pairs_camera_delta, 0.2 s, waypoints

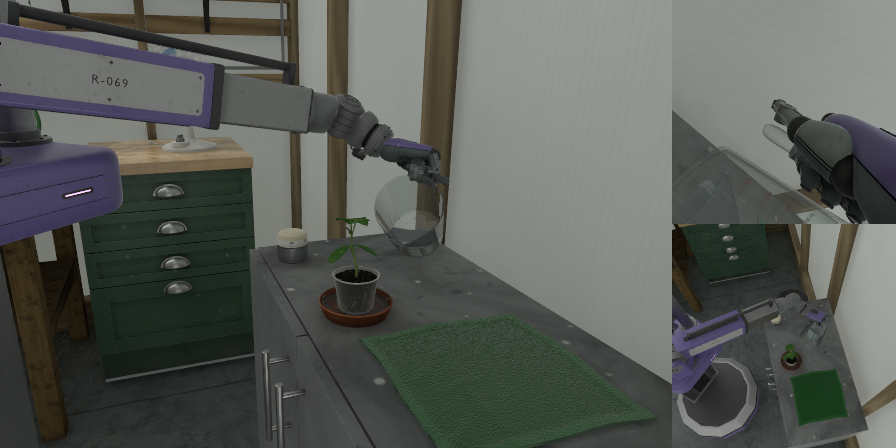R 178 -43 937, 29 94 -17, 96 -29 1, 0, tips 64 96 80, 21 30 62, 5 27 57, -11 24 49, -27 33 63. Camera 1183, 0 -95 -30

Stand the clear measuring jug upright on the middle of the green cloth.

position x=+32 y=+1 z=-29 rotation rx=-8.3 ry=+1.2 rz=+4.7 thumb thumb_x=-1 thumb_y=+0 thumb_z=+0 index index_x=+0 index_y=+1 index_z=-2 middle middle_x=+0 middle_y=+2 middle_z=-2 ring ring_x=+0 ring_y=+1 ring_z=-2 little little_x=-1 little_y=+0 little_z=-1
